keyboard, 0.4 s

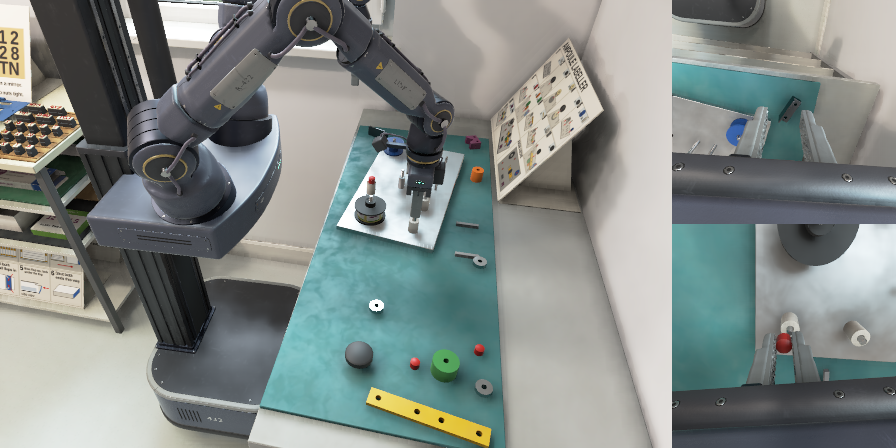R 167 623 767, 0 100 0, 20 0 98, 15. L 52 524 1198, -1 100 0, 16 0 99, 32. Base. Camera 714, 0 66 75, 100 0 0

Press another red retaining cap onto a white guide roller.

R> d1 f5 w5 x15
